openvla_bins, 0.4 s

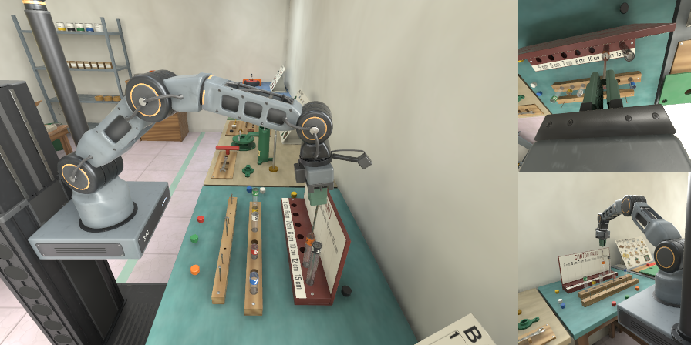R 139 60 584, 15 85 50, 1 50 -87, 10. Base. Camera 1388, 2 -87 -50

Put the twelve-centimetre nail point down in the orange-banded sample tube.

126 163 148 125 129 127 20 128 128 128
